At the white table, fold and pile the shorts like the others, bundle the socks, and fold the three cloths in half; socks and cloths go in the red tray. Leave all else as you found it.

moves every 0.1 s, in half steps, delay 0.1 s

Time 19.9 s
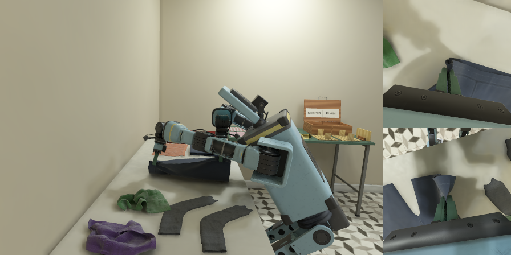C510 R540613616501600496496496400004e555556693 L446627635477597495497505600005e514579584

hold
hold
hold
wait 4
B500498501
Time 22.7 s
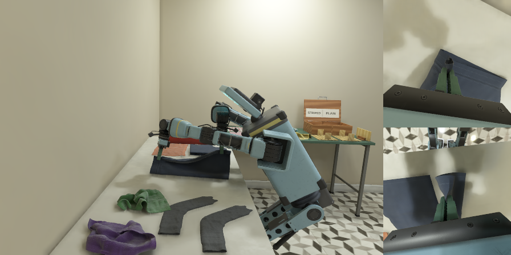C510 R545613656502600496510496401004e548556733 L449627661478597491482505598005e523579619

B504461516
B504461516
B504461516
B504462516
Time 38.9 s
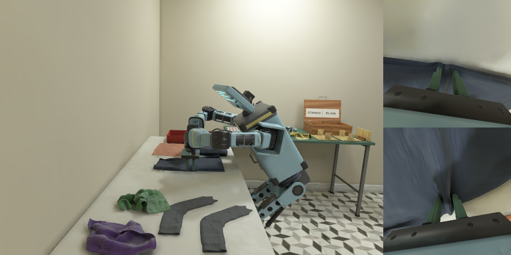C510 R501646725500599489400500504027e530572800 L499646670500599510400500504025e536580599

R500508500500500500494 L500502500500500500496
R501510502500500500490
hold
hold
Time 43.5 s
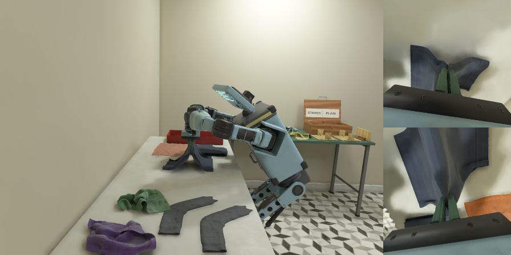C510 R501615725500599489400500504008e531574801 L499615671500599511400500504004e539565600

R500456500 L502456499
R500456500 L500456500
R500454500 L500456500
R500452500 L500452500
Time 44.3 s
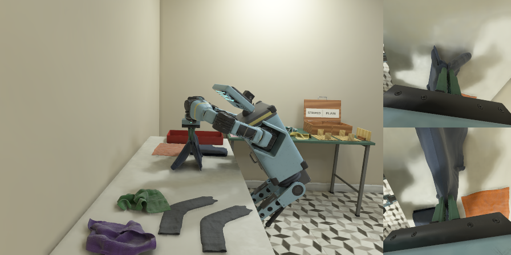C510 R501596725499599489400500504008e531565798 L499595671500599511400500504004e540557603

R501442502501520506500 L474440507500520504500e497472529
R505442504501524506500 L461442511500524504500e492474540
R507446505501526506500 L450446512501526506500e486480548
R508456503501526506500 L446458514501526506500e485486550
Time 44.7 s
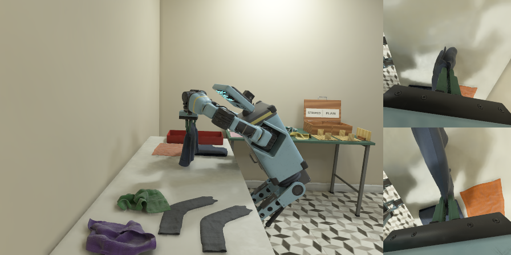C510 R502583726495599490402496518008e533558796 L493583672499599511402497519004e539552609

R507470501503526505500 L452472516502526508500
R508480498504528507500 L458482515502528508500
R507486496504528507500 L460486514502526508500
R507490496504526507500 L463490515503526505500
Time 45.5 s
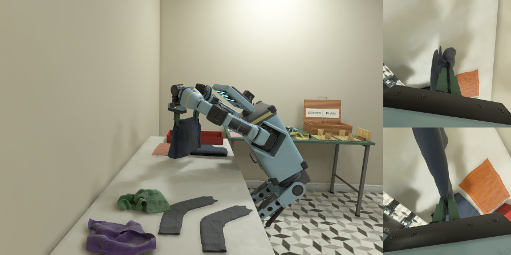C510 R505575725483599499417487554008e536549794 L475574679495598517417486555004e533551627

R504498494503520505500e506484490 L476500515502520504500
R504500494503520505500 L477500516502518504500
R504500494504518503500 L479500515503516505500
R503498492504516503500 L480498515505516504500
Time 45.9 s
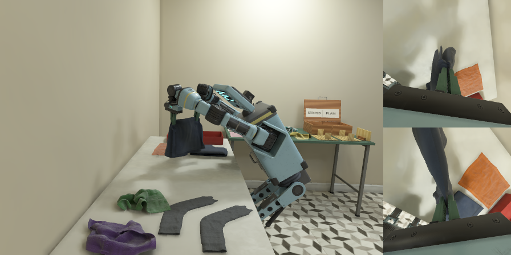C510 R506574723480598504427482566008e537545791 L469574682494598519427483566004e532552635

R503498492504516503500 L480500515504516503500
R502500495502512504500e496500488 L486500512501512502500
R501500497501506502500 L494500505499506503500
hold
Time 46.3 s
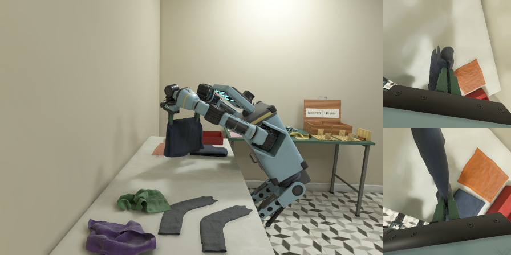C510 R506574722478597509435479573008e537544788 L465574685494597522435480573004e531552643

hold
hold
hold
hold
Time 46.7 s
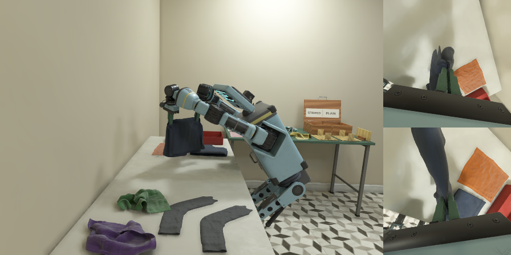C510 R506574721478597509436479574008e537545787 L465574685494597522436479574004e531552642

Re487520497
Re479536495
Re478540491
Re482534491
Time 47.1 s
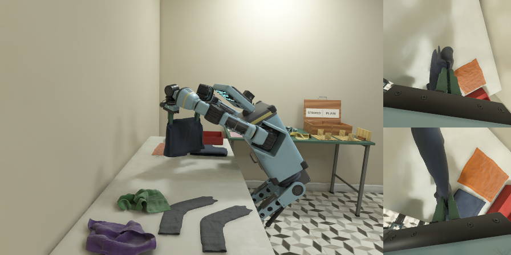C510 R506574721478597509436479574008e534548787 L465574685494597522436479574004e531552642

L500498500
hold
hold
hold
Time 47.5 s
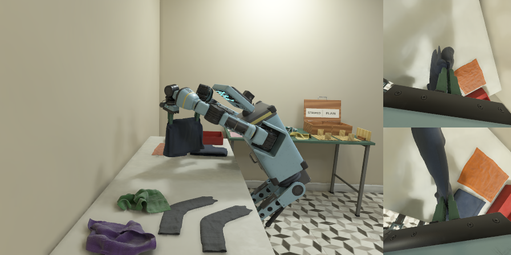C510 R506574721478597509436479574008e532553785 L465574685494597522436479574004e531552643

B500500498
B499500490
B498499479
B498499467
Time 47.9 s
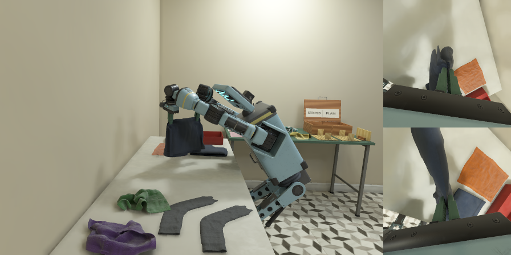C510 R506575723479597509436479574008e533553786 L465574687494597522436479574004e531552644

B497498457
B496498447
B495497439
B495497433
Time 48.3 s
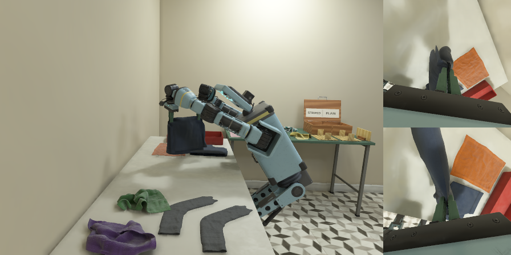C510 R511575739480597512446479582008e545553798 L465574709497597523446479582004e525552657

B495497428
B494497425
B494497424
B494497423
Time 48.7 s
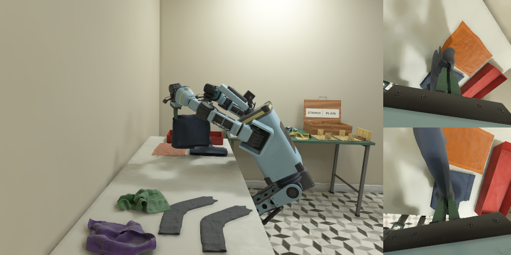C510 R523575764483597516465479591007e570553815 L472574745502597523465480592004e519552682

B495497426
B495498430
B495498437
B496498445
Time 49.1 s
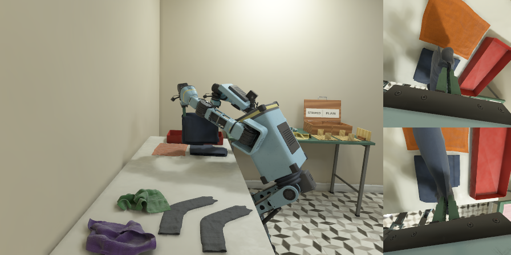C510 R541575788487597519487479597007e598553826 L487574780507597521487480597004e519552708

B497498455
B497498464
B498499475
B499499487
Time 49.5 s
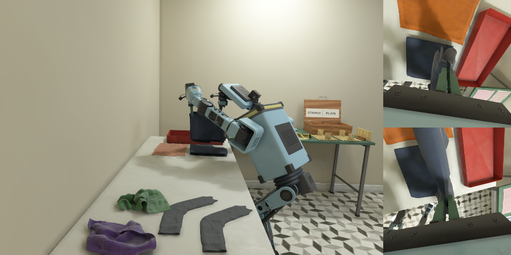C510 R556575800490597521501479598007e618553830 L501574800510597520501480598004e522552724

hold
hold
hold
hold
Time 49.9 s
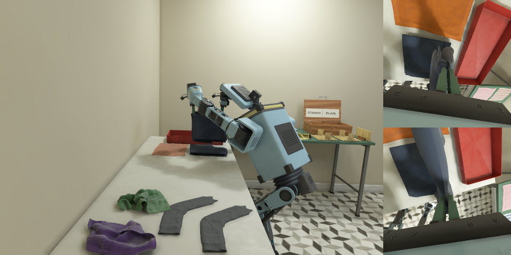C510 R558575801490597521503479598007e621553830 L503574803510597520503479598004e523552727

hold
hold
hold
hold
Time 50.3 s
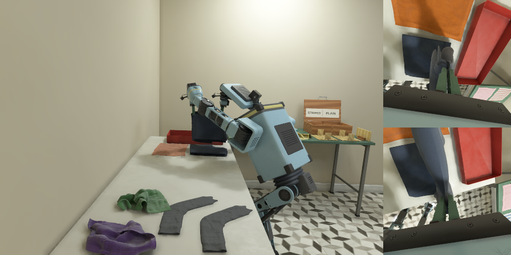C510 R558574801490597521503479598007e621553830 L503574803510597520503479598004e523552727

hold
hold
hold
hold
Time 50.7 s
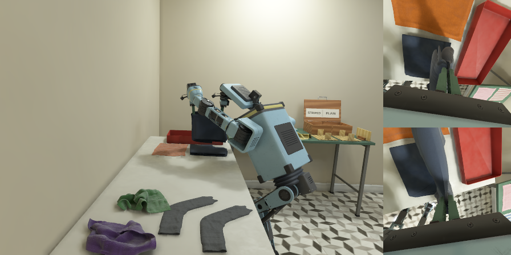C510 R558574801490597521503479598007e621553830 L503574803510597520503479598004e523552727

hold
hold
hold
hold
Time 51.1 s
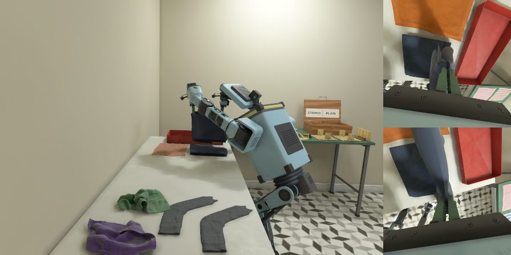C510 R558574801490597521503479598007e621553830 L503574803510597520503479598004e523552727

hold
R500504509504500500500 L498502510504500500500
R498508519509500500500e510490502 L498508519509500500500
R496510527511500499500e518480500 L497512524511500499500
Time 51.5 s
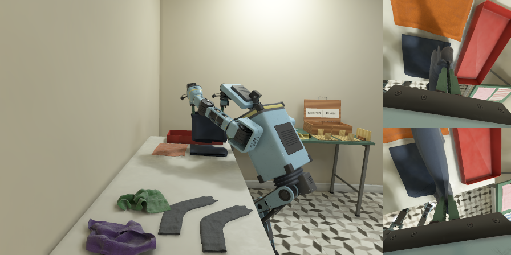C510 R558575802490597522503478597007e621553831 L503574804511597522503478597004e523553727

R495510530512500501500e520476499 L494512528513500500500
R496512531513500500500e519476497 L494514532513500500500
R496510531513500500500e519476497 L496512531513500500500
R497510529512500501500e514482497 L497512529513500500500
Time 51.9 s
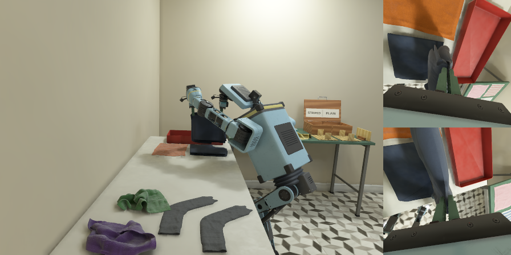C510 R557577808491595531503469595007e625548830 L502577810511595530503469595004e522555728

R497508520509500500500e510486497 L497510520511500499500
R499514503507500501500 L497514504506500499500
R499520489 L497520490504500500500
R500526482504502500500 L500526482504500500500
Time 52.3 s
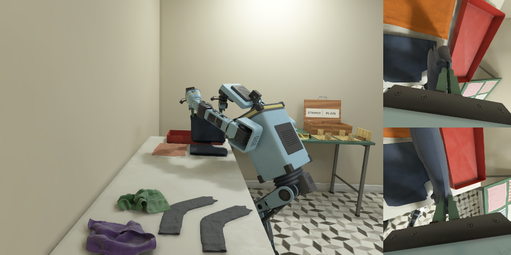C510 R556580812490592538503463593007e627545830 L502580814512592537503462593004e520558726

R499526480 L499526480
R501526479502500499500 L499524480503502501500
R501526479503500501500 L501526479503502501500
R501528475503500501500 L499528476
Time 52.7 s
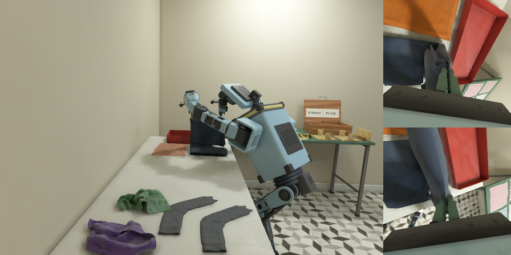C510 R556586808491591540503461592007e624547829 L502586810511591539503460592004e512561718

R499528471 L497530472
R498530470 L498532470
R500532469 L499532467
R501532466 L499532467
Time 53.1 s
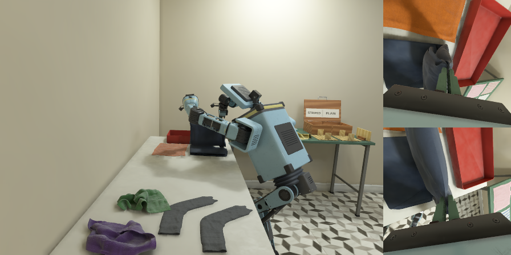C510 R556593803490591541503460591007e621549828 L501593804511591540503460591004e506565710

R501534463 L499534462
R499536462 L499534462
R500536460 L498536461
R500536460 L498538461
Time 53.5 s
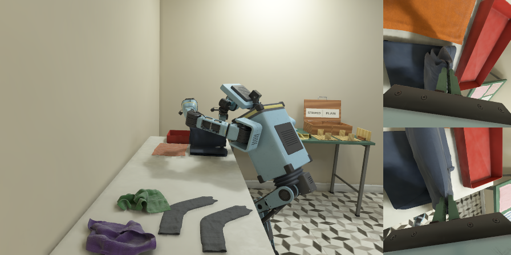C510 R556600795490591541503460591007e616551826 L501600797511591540503460591004e501570701

R500540460 L498540461
R499542462e474508480 L498540461
R499540462 L496540462
R499538462 L497540463
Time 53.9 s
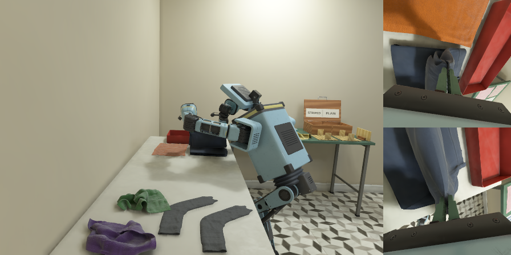C510 R555609786491591541503460591007e610553822 L501609788512591540503460591004e497575691

R499540462 L499540462e492516459
R500538464 L500538464e494512458
R500536464 L498538465
R501534466 L499536467
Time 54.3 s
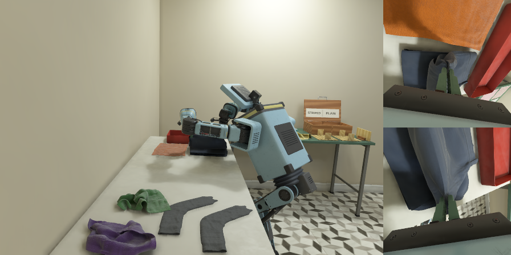C510 R555618778491591541503460591007e604557818 L501617780511591540503460591004e496578682

R500534469 L497534468
R501532470 L498530470
R501530470 L499528471
R500528473 L500526473
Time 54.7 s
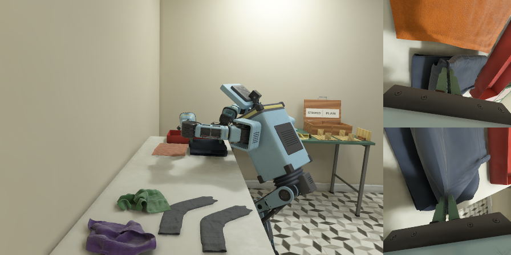C510 R555625771490591540503460591007e599560813 L500625773512591540503460591004e495582675

R498524474 L498526474
R501524475 L498526474
R500522478 L499524476
R500522478 L500524478
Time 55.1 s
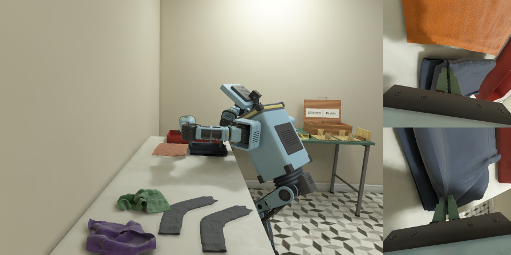C510 R555631765491591541503460591007e595564809 L500631767512591540503460591004e495585669

R499520480 L499520480
R500512487 L498512487
hold
hold
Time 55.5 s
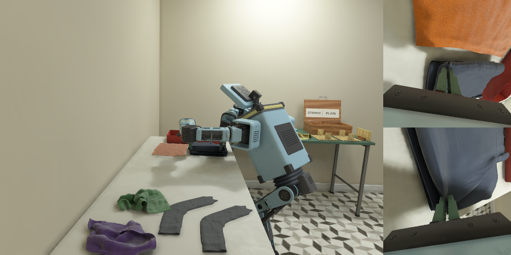C510 R555635761491591540503460591007e593566806 L500635763512591540503460591004e496587665

hold
hold
R500500496496500500503 L499500494496500500510
R500500491491500500516 L499498489491500500519
R499498489487500500500 L498498487487500500500
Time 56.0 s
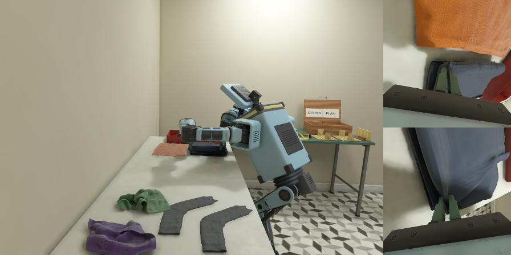C510 R555635761490591539503461592011e593566806 L500635763512591539503461592004e496586665

R500498487485500501516 L500496487485500501520
R499498485482500500500 L500496487483500502500
R500496482482500500515 L501496484482500500515
R498496483482500500500 L499496485482500500500
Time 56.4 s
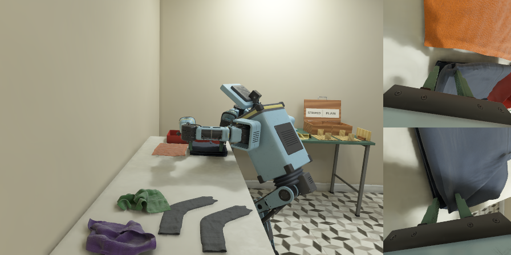C510 R555634758490595529503471596039e594568809 L500634760511595528503471596039e495585667

R499496485484500499510 L499496485483500502510e500482513
R498498487487500500500 L500498487485500501500
R499498489489500501500 L499498489488500499500
R501500493494500501500 L499500494
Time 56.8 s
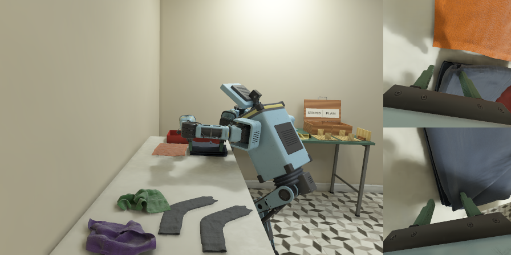C510 R554633755490598517503483598062e595570812 L500633756511598516503483599062e495581671

hold
R500500500
hold
R500496500497500499500 L500496500498500501500
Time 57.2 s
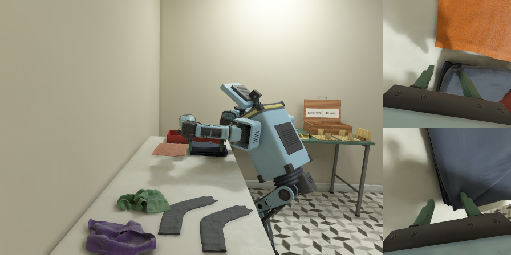C510 R554633754490598514503486599062e596571813 L500633756511598514503486599062e495581672

R500478500496500500500 L501478497496500500500
R499458498496500500500 L501458497496500500500
R501448497494500501500 L501448497494500501500
R501448497493500499500 L499446498494500501500
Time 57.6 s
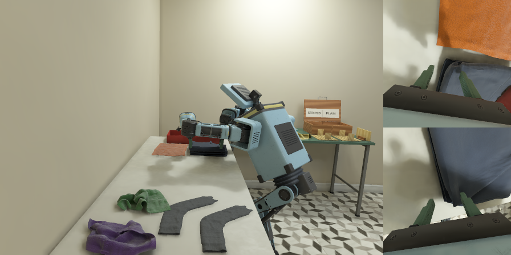C510 R554627753490599512503489599062e597569814 L500627755511599511504489599062e495579672

R499452498495494498500 L500450500494502501500
R497454499495488498500 L499454498494508501500
R500454500496478497500 L500456496496514502500
R500456504498472496500 L502454495497518504500
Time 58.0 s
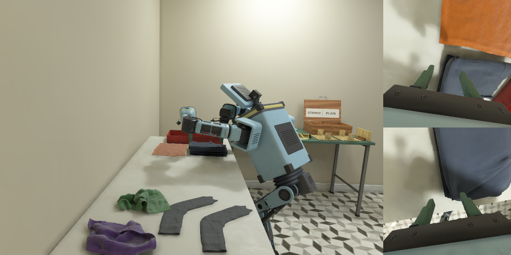C510 R554616753490599506496493600062e599565815 L499616755510599506508493599062e496574675

R500456509500468496500 L504454494497520504500e505472502
R502454513500466496507 L505454493497520504507
R502454517499464494500 L507454492498520505500
R501456520499464494508 L511456490500522504512
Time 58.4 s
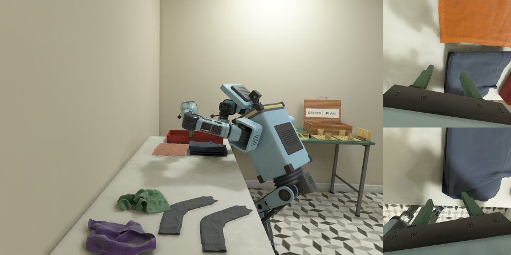C510 R555606755492600504471494596069e601563817 L500606753507600503523495597069e497569676

R500462522500466496500 L511462487499522503500
R501466524498466496500e515488512 L511466487497522504500
R502470526500466496500e519478511 L511470487498522505500
R501474529500468496500e521474510 L514472488500520504500
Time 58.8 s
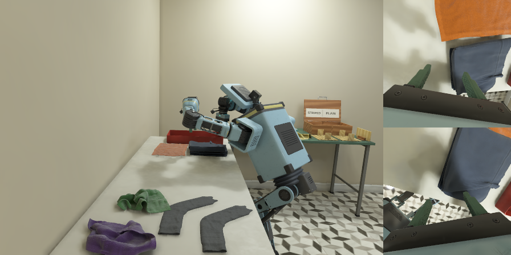C510 R555598760495600501447496585076e603560819 L503598750504600502539497592076e498566676

R501480529500470496500e517486511 L515480486499518503500
R501484529498474496500e514496513 L513484486499516503500
R503490528498476496500e515492512 L511488487499514503500
R501494529500476496500e518484509 L511492487499514503500
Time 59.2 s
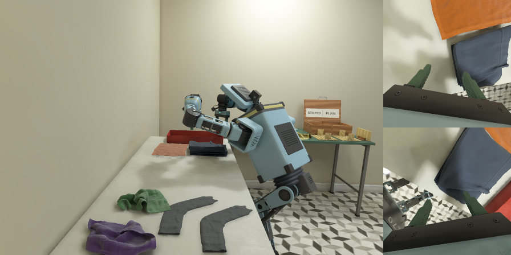C510 R555594766498600500430498571076e607557821 L506594747502600501551498586076e498563675

R500496527501478497500e514492509 L511496487499514503500
R500496522499482498500e510502511 L511496487499512503500
R501498515499490498500 L508498494498506501500
hold
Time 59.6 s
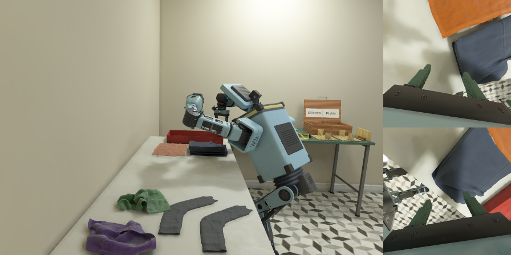C510 R556593772500600499420500560076e610556823 L508593745500600500559500581076e498563673

hold
hold
hold
B499501501
B498503501
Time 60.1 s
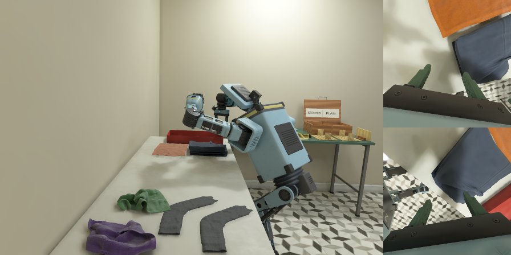C510 R556593772500600500420500559076e610556824 L509593745500600500559500581076e498563673

L499500498 B497505502
B495508502
B494510503
B492512504
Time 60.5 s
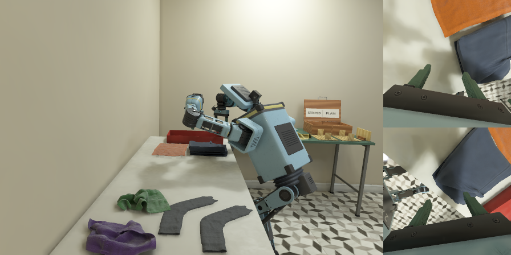C510 R555593769500600499419500559076e609556821 L508593742500600500559500581076e498563670

B491514505
B490515505
B488517506
B487520506
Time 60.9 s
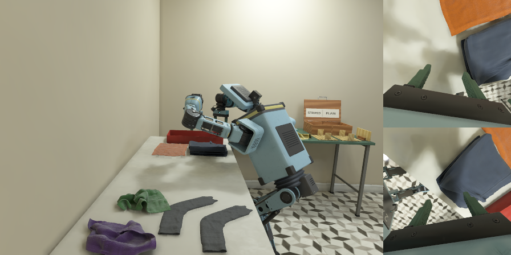C510 R553593761500600500418500558076e607556814 L506593733500600500558500582076e498563661

B486522507
B484523508
B483525509
R502500499 B482527509
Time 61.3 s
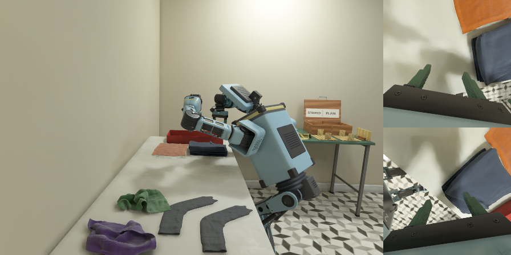C510 R550593748500600500417500556076e603556802 L504593719500600500556500583076e497563647

B481528509
B480530510
B479531510
B479532511
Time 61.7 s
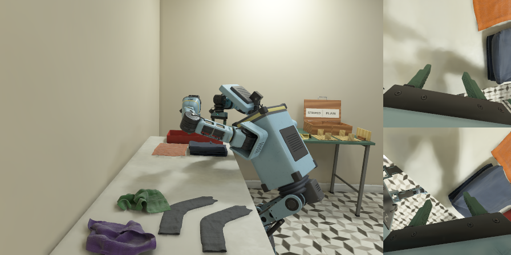C510 R547593731500600500416500554076e598556786 L502593701500600500553500585076e497563628

B478533511
B477535512
B476536512
B475537512
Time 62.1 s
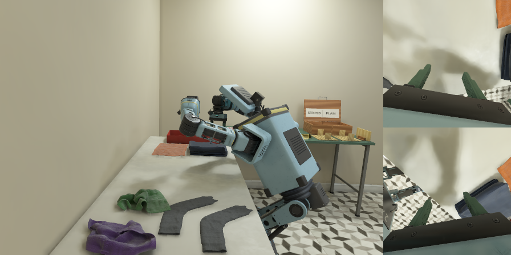C510 R543593711500600499414500551076e592556767 L499593679500600500550500586076e497563606

B475538512
B475538513
B474538513
B474538513
